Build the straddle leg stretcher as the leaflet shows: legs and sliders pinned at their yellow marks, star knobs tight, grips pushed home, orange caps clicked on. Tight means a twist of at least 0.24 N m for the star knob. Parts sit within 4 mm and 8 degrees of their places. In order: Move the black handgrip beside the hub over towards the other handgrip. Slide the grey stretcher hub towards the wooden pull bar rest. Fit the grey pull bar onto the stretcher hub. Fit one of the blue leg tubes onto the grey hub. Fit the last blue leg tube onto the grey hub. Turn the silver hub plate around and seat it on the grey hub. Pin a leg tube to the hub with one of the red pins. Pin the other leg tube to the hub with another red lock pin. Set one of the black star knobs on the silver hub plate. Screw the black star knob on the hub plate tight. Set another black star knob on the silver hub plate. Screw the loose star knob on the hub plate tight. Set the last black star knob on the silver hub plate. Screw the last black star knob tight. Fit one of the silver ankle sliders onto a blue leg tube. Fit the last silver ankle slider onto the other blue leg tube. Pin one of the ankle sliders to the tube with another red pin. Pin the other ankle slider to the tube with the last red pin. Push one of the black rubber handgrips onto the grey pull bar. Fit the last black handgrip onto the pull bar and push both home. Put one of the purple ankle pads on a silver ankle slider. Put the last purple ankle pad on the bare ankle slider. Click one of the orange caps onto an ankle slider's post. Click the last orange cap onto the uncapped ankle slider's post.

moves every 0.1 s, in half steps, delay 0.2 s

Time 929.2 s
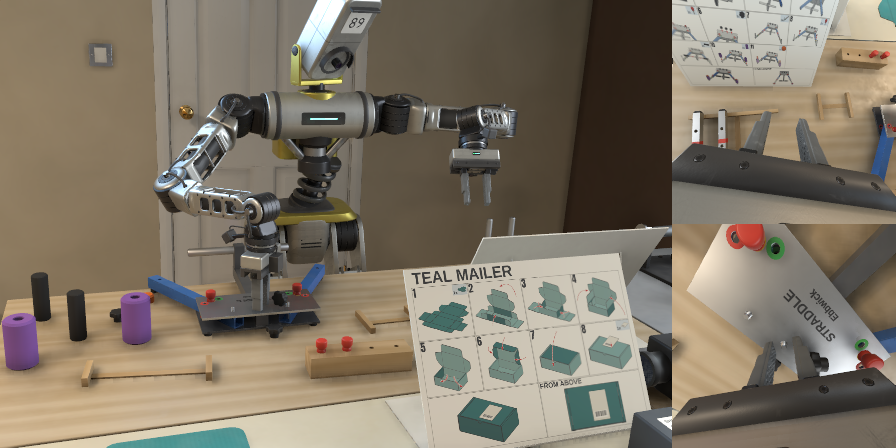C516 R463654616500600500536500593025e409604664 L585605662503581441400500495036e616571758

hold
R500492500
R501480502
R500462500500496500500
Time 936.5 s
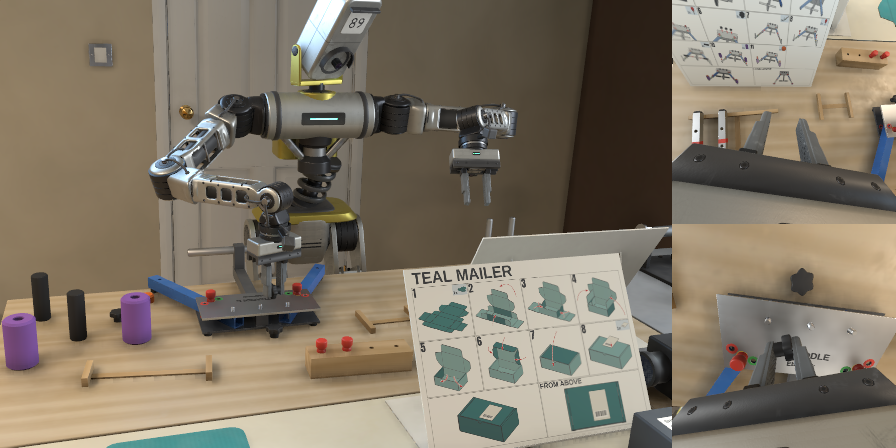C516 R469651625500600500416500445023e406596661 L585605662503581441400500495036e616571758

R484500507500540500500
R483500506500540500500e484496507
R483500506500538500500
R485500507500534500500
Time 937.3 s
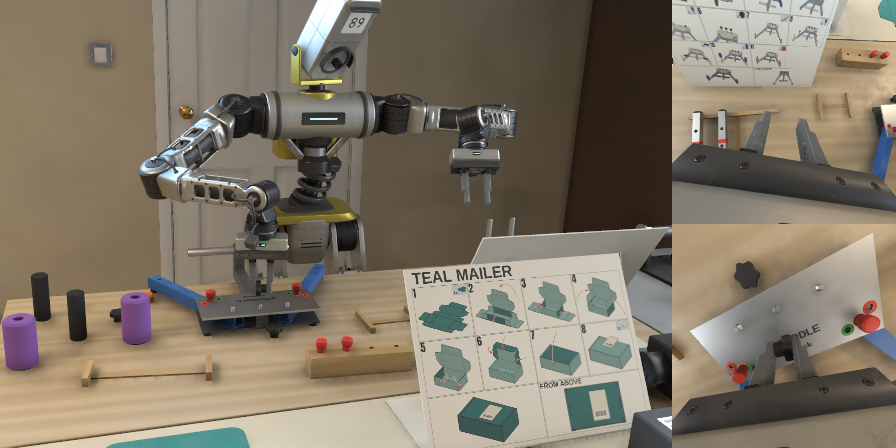C516 R462651628500600501400500497023e400597665 L585605662503581441400500495036e616571758

R499512498500502500500
R500510500
R500506500
hold
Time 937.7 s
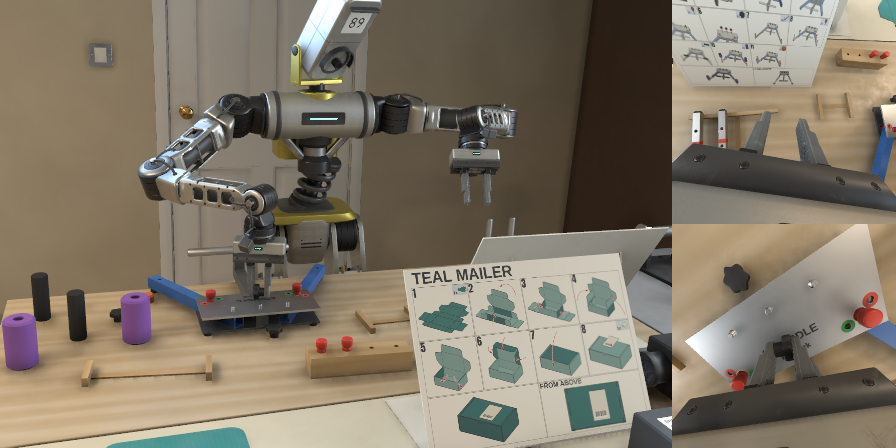C516 R461653628500600500400500502023e400598665 L585605662503581441400500495036e616571758

hold
R501500502
hold
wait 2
R500500500500500500519
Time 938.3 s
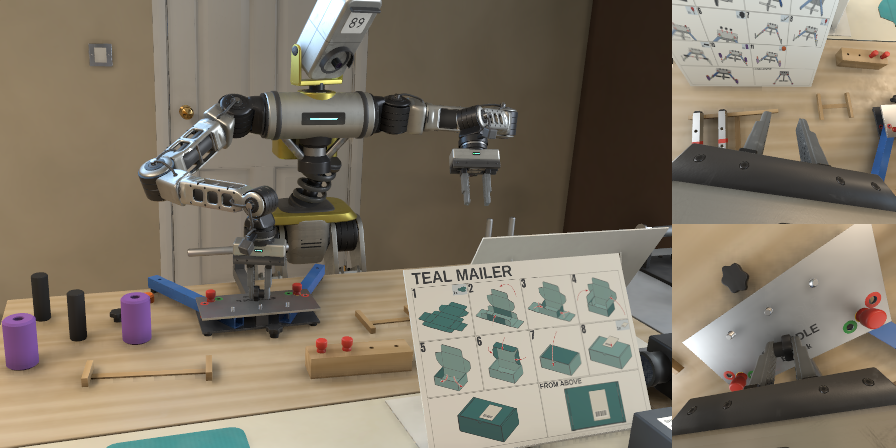C516 R461654628500600500400500502023e400598665 L585605662503581441400500495036e616571758

hold
hold
hold
R500494500
R500484500
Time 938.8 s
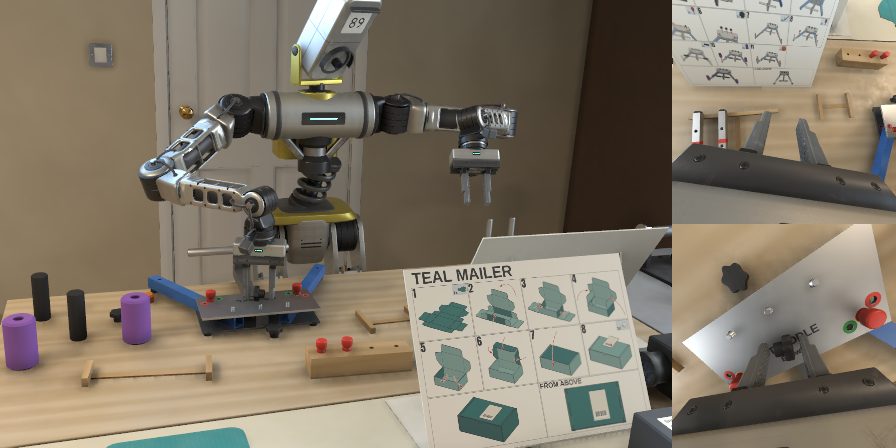C516 R461654628500600500400500502042e400598665 L585605662503581441400500495036e616571758

R500468500
R500448500
R499448498500516491500
R496468500502542479500
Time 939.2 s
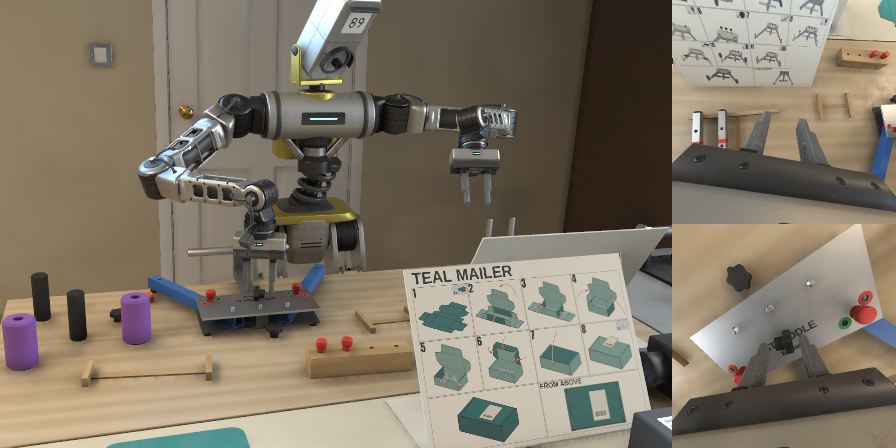C516 R461647628500600500400500502042e399596665 L585605662503581441400500495036e616571758

R493486499506560471503
R491494500509566467500
R489498501513566466504e451494538
R489500501515564467500
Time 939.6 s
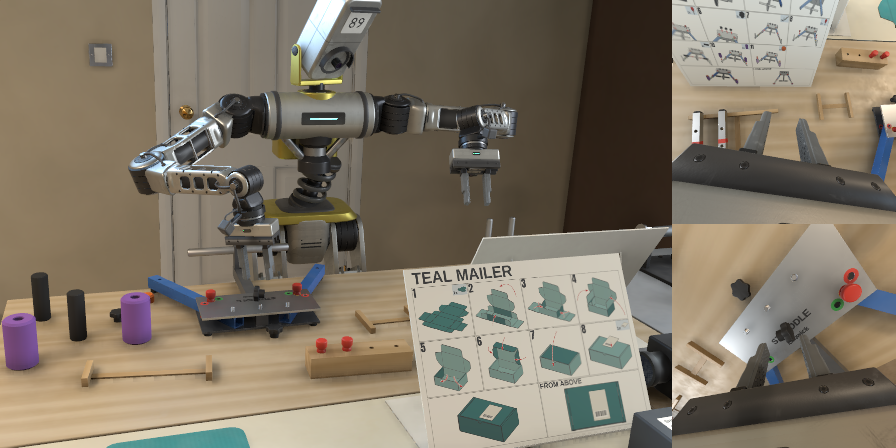C516 R460642628519598500410518540045e391595670 L585605662503581441400500495036e616571758

R488498499520562467504
R488500499524562467500
R488500499529560467500
R489500501533558465500
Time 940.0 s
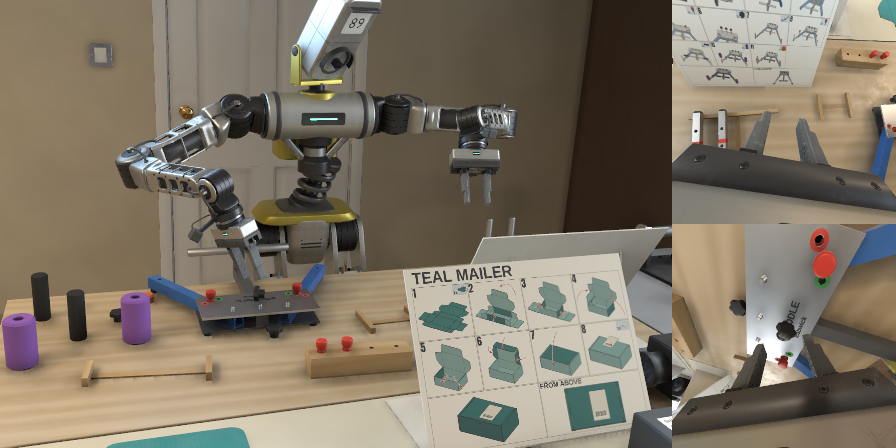C516 R458642628543590499445527579051e382594678 L585605662503581441400500495036e616571758

R488500499535554466500
R487500500536550468500
R491498500531540472500
R493498499522528481500
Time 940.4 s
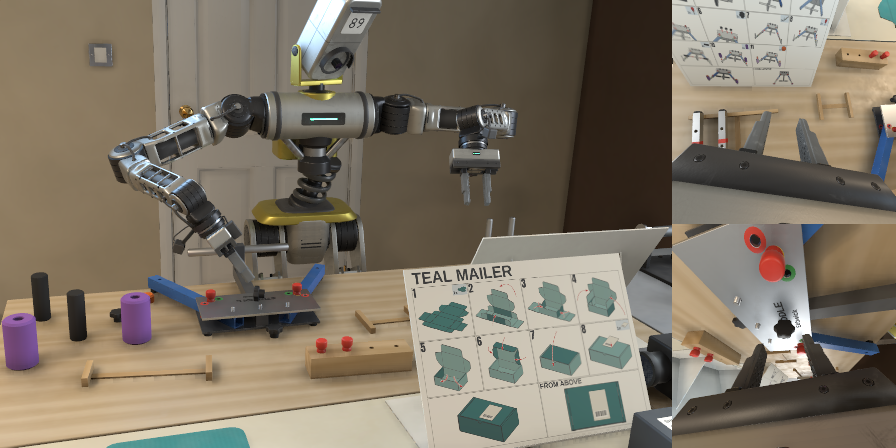C516 R455642628564577499488511599051e376592685 L585605662503581441400500495036e616571758

R496500500513516490500
hold
R500500500502500499500
hold
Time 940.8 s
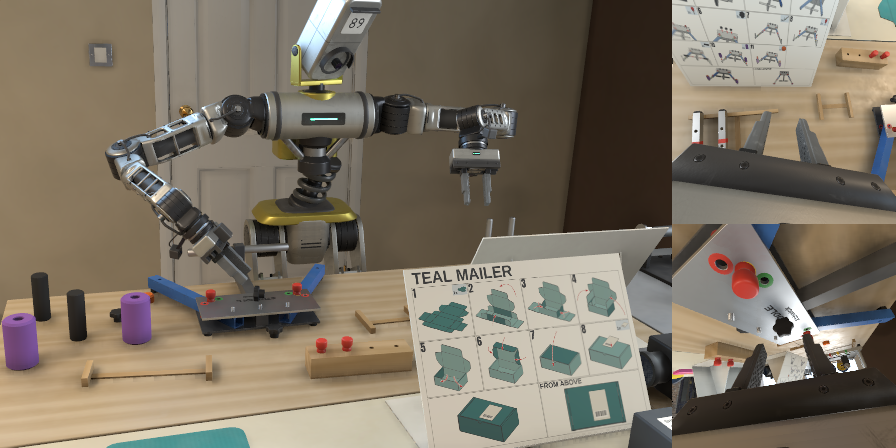C516 R454642628571571498503500600051e375592687 L585605662503581441400500495036e616571758

hold
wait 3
R503506501
R507516501
R512528501
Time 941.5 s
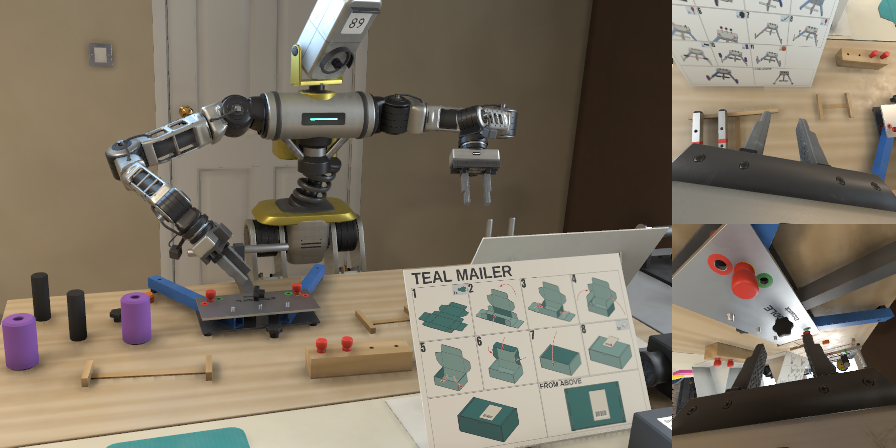C516 R454642628571571499502500600051e375592687 L585605662503581441400500495036e616571758

R516536501
R525538502499502498500
R527534501
R522524499
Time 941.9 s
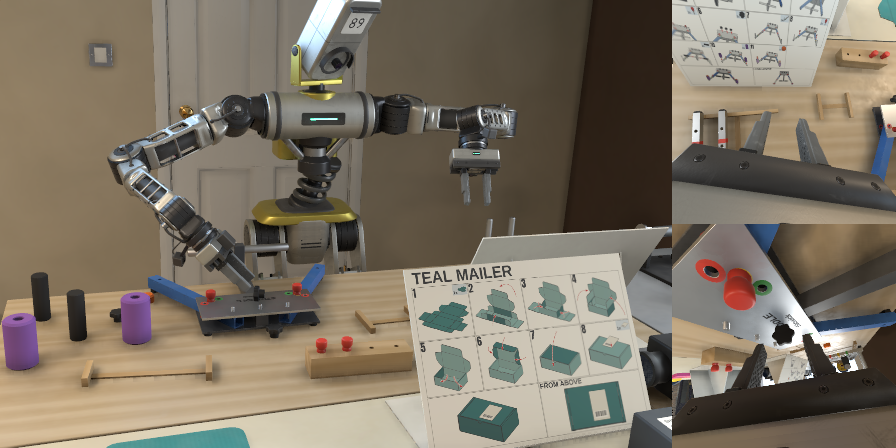C516 R457647628571571499502500600051e377595686 L585605662503581441400500495036e616571758

R514514498
R506508499
hold
hold
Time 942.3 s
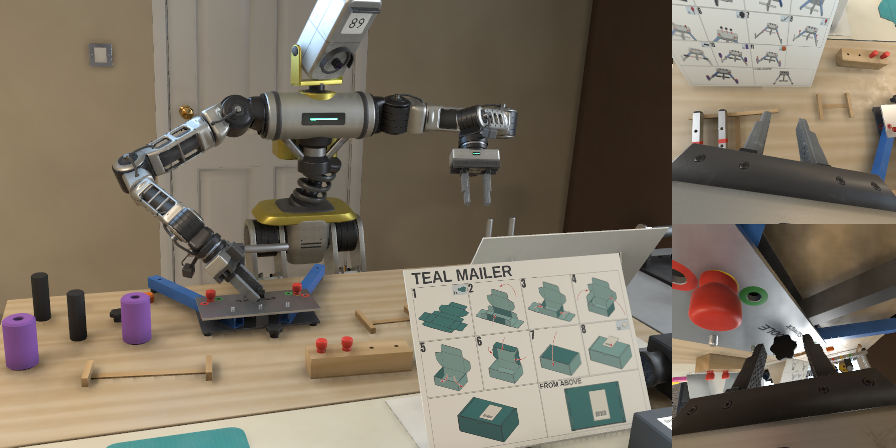C516 R462653628571570498503500600051e380599685 L585605662503581441400500495036e616571758

R501500502501500502496
hold
R500500500500500500496
hold
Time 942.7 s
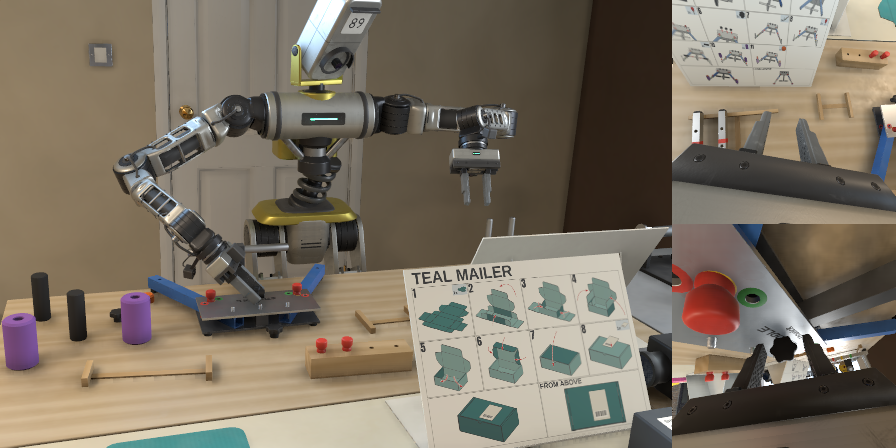C516 R462653628571571498503500600047e380599685 L585605662503581441400500495036e616571758

R500500500500500500496
hold
R500498500500500500496
hold
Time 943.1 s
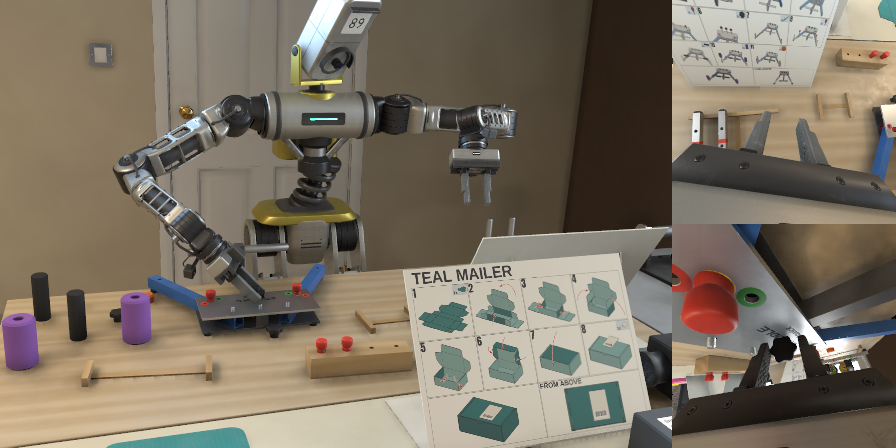C516 R462653628571571498503500600039e380599685 L585605662503581441400500495036e616571758

R500500500500500500496
hold
R500500500500500500496
hold
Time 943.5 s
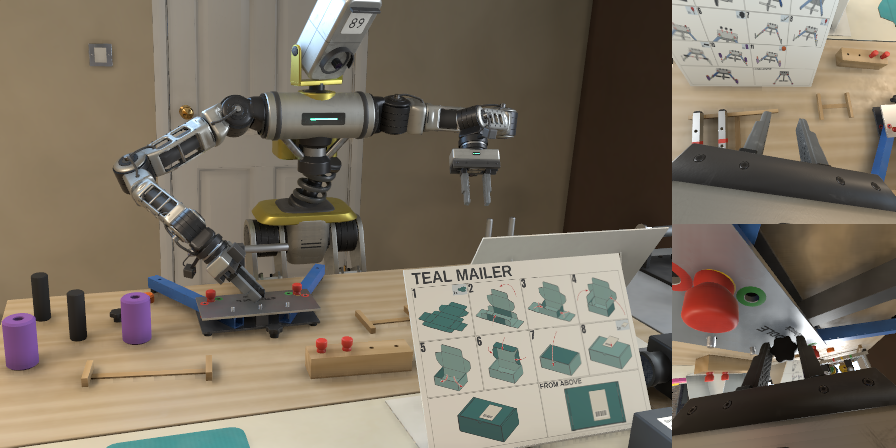C516 R462653628571571498503500600034e380599685 L585605662503581441400500495036e616571758

hold
R500488500
R500476500
R500468500
R500470500496496500500
R499480498482482499500
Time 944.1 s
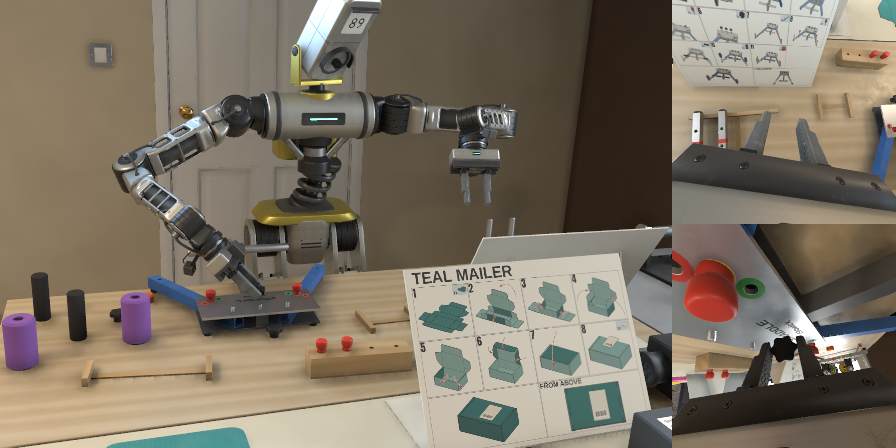C516 R462650628571571498503500600034e379598685 L585605662503581441400500495036e616571758

R500490500467466500500e499494498
R500494500454454501500
R500494500448448502500
R500494500444444503500
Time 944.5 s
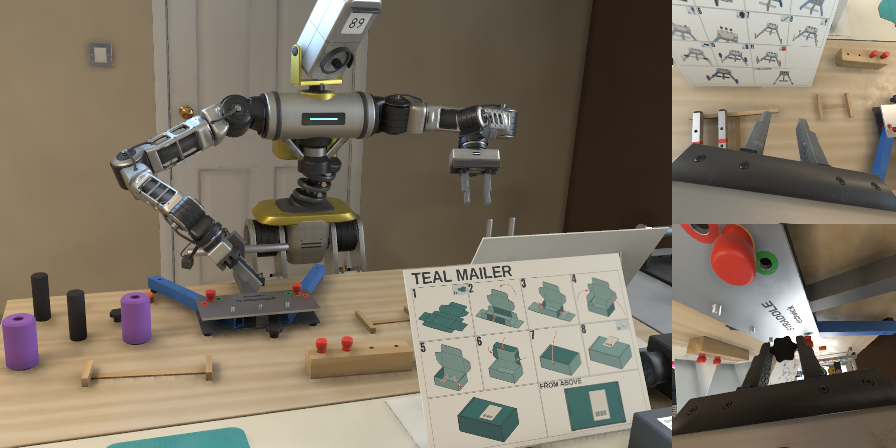C516 R462646628571570498485517597034e378596685 L585605662503581441400500495036e616571758

R500494500440440503500
R500494500435436503500
R500496500433434502500
R500498500433432502500
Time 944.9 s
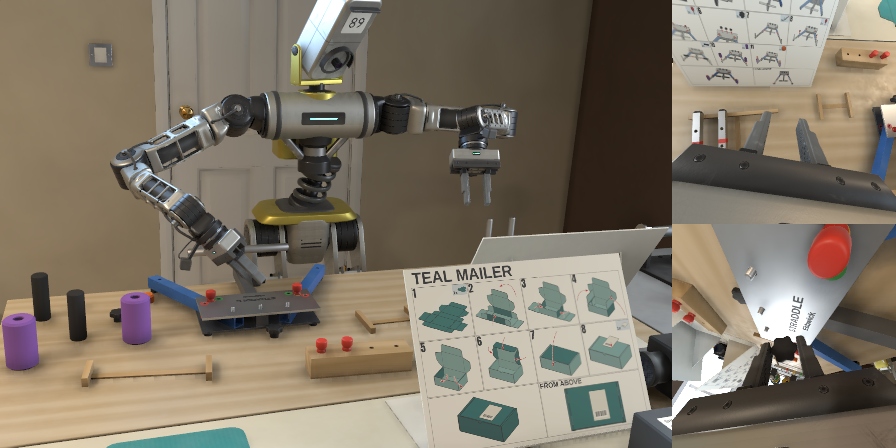C516 R461645628571571498448554567034e378597685 L585605662503581441400500495036e616571758

R500498500431430503500
R500500500429428504500
R500502500429430504500
R500506500431430503500
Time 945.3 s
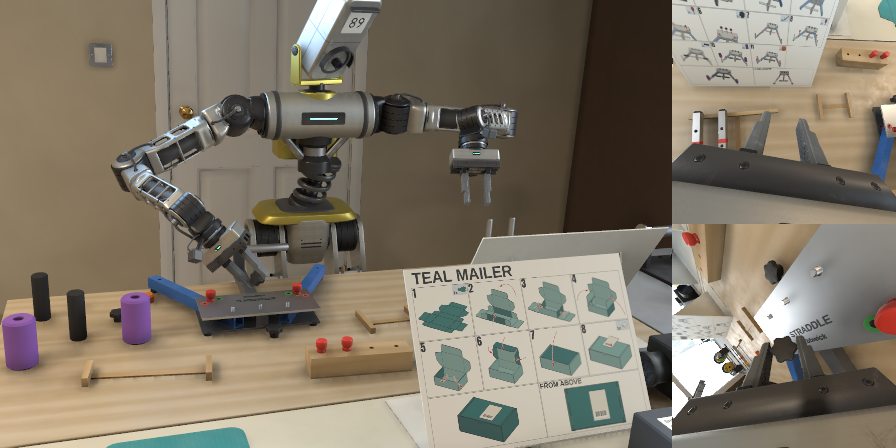C516 R461644628571571498429571500034e379599686 L585605662503581441400500495036e616571758

R500506500433432502500
R499508498435434501500
R499508498437438502500e502504499
R500508500440442503500
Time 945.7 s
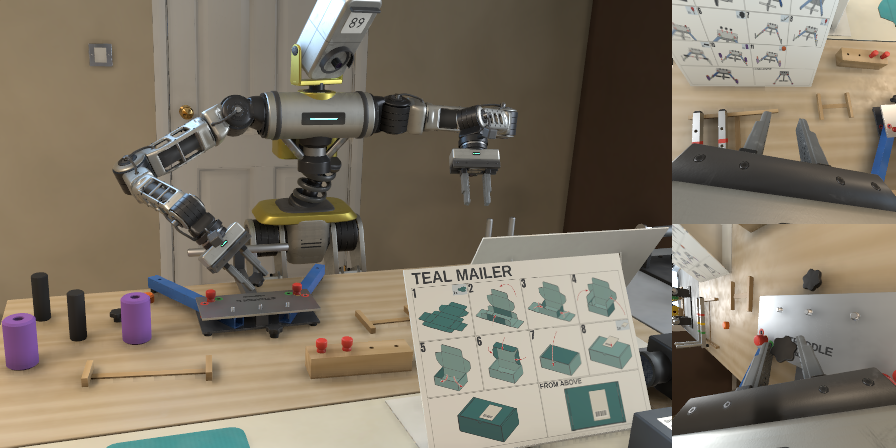C516 R462645628571571498446552434034e380601686 L585605662503581441400500495036e616571758

R500506500444446502500
R500508500451450503500
R500506500459458501500
R500504500476476500500
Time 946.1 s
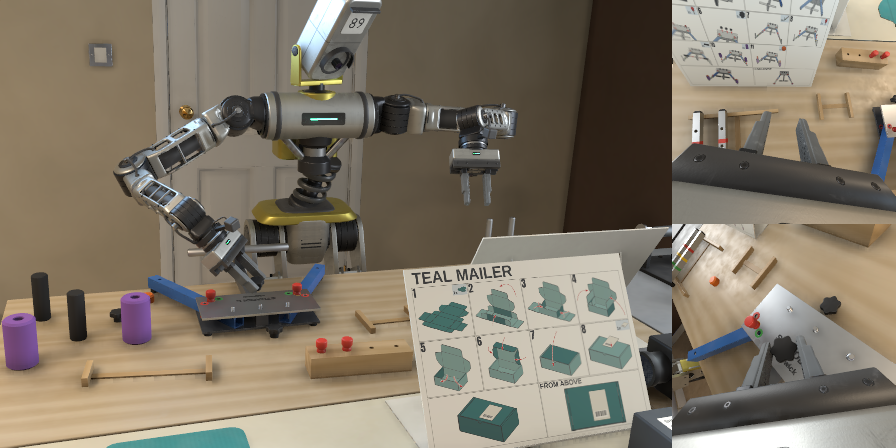C516 R461647628571570498482515403034e380602687 L585605662503581441400500495036e616571758

R500502500491492500500
hold
hold
hold
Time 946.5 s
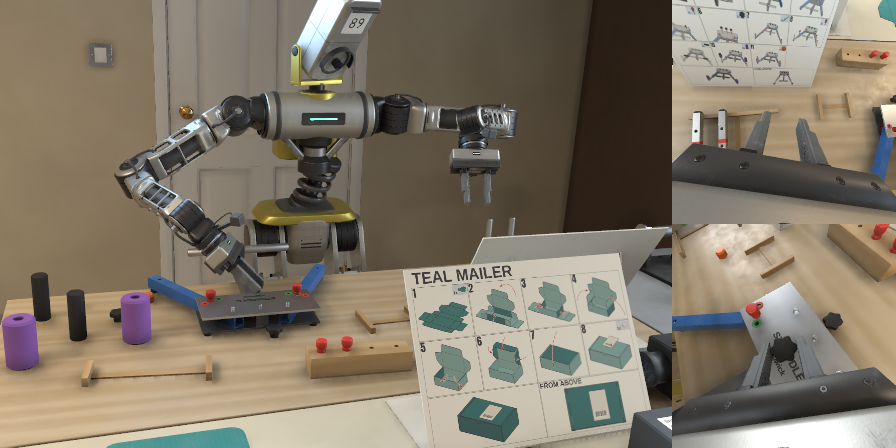C516 R461648628571570498497500400034e380603687 L585605662503581441400500495036e616571758

R500504500
R500510500
R500518500
R500522500
R500520500
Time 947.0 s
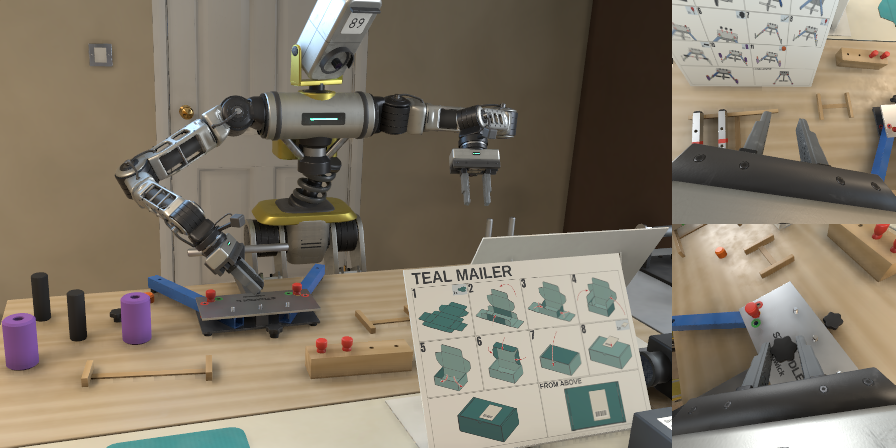C516 R462649628571570498497500400034e381604687 L585605662503581441400500495036e616571758

R500514500
hold
hold
hold
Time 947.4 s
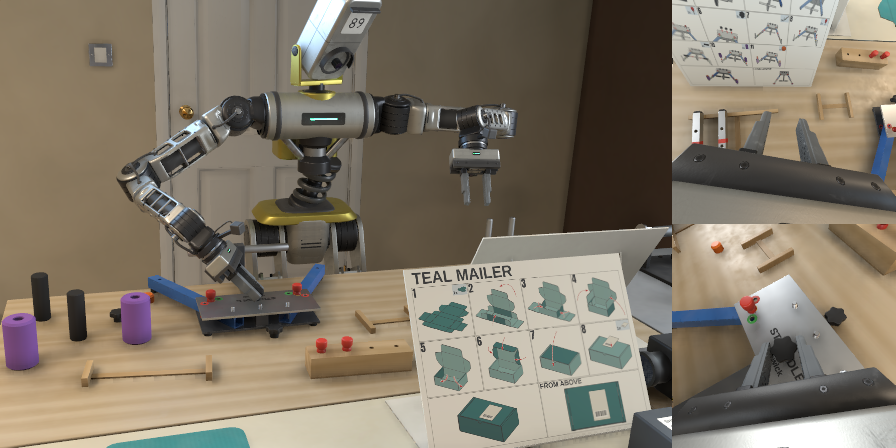C516 R462652628571570498497500400034e381605687 L585605662503581441400500495036e616571758

R500504500500500500516
hold
hold
hold
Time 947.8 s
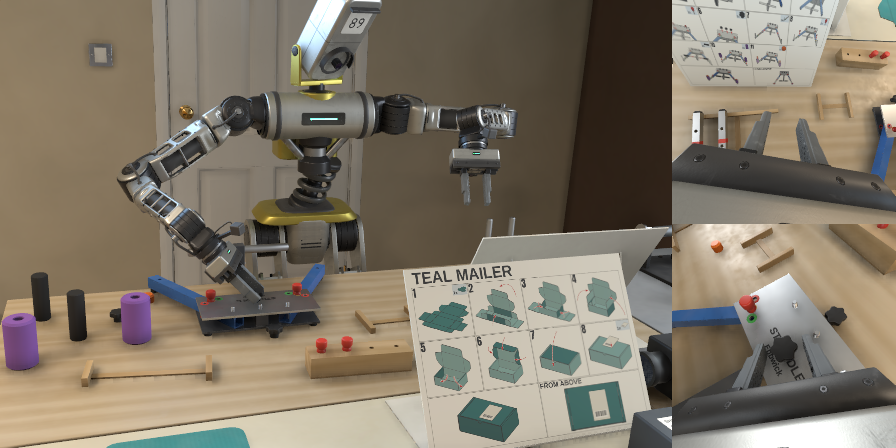C516 R462653628571570498497500400050e381605688 L585605662503581441400500495036e616571758

R498494501
R494484501
R489468501501500502500
R485452500502502505500
R487454500508510518500
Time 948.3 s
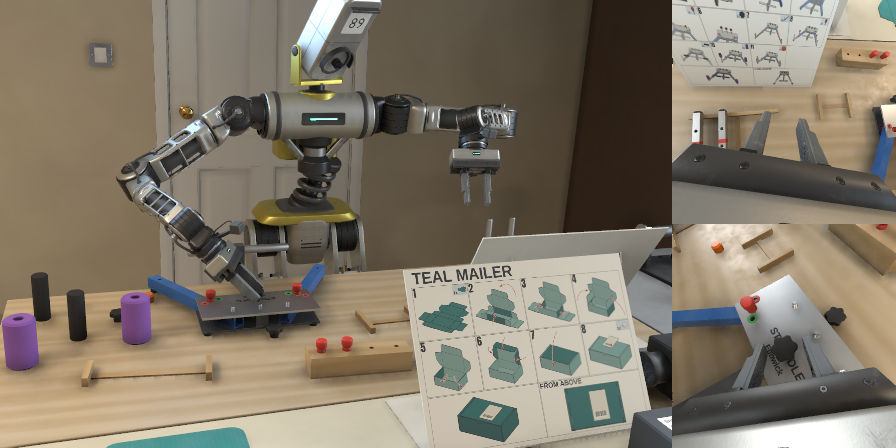C516 R461651628571570498497500400050e380603688 L585605662503581441400500495036e616571758

R496470502518520540500
R503484501525530555500
R505488498523538560500
R505488498517540562500
